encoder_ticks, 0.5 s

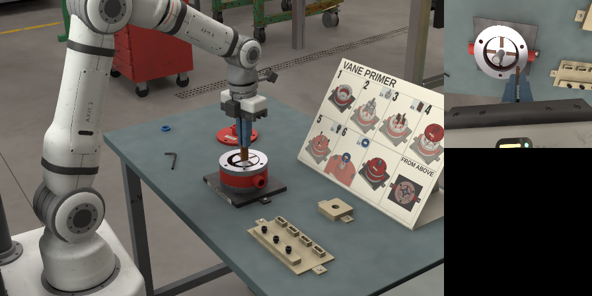R joints -10 13 110 0 58 -4, 509 81 1001, -1 -1 -100, 26 -97 1, 5. Torso joints 439. Camera -119 -1048 1632, 40 80 -45, 88 -47 -4
1930,2195,3295,2044,2709,2000,5,439

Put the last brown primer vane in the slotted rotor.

1874,2220,3294,2048,2681,2188,0,439
